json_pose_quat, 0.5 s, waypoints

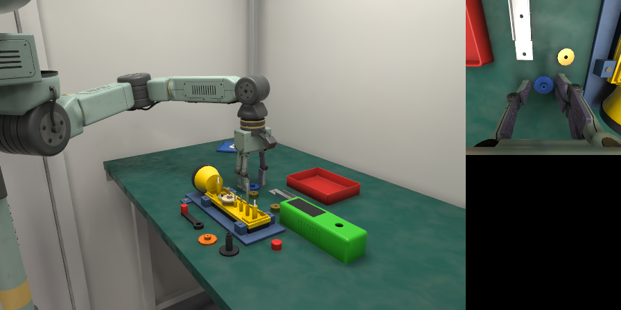R 660 -227 18, 0 0 -100, -95 30 0, 48. Base. Camera -29 -739 376, 73 61 -31, 64 -77 -2
{"arm": {"position": [0.660, -0.227, 0.018], "rotation": [0.001, 0.590, -0.808, 0.002], "gripper": 0.048}, "base": [0.000, 0.000, 0.000]}

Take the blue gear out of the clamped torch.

{"arm": {"position": [0.653, -0.229, 0.076], "rotation": [0.002, 0.590, -0.808, 0.002]}}
